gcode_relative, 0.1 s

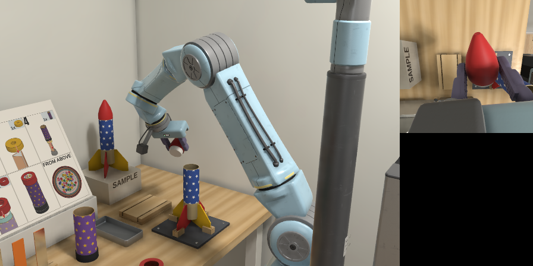R 545 -178 207, -5 -50 -86, -97 -18 16, 43. Camera -258 825 660, 54 -78 -30, -82 -57 1

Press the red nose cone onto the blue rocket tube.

G91 G1 X-6.3 Y3.4 Z3.7 A-4.0 B-0.6 C-1.0 S41.0
